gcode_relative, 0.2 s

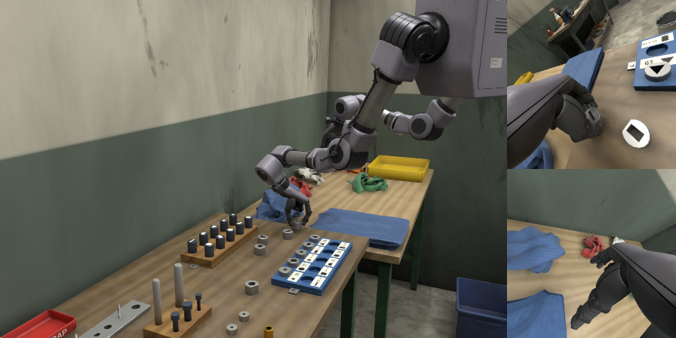R 623 -92 207, -13 -1 -99, 97 -19 -12, 96, tips 15 -12 123, 26 105 124, 5 106 125, -16 106 122, -40 102 103. L 438 227 36, 0 0 -100, 29 96 0, 29, tips 15 -23 124, 22 -67 126, 5 -67 125, -12 -41 57, -27 -39 53. Base. Camera -702 1149 585, 82 -53 -24, -54 -84 0

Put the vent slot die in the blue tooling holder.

T2 G91 G1 X-24.8 Y17.4 Z24.3 A0.1 B-0.1 C2.8 S14.1
T2 M100 (thumb) 0.8 -2.0 -0.1
T2 M100 (little) -0.2 -0.8 -1.6
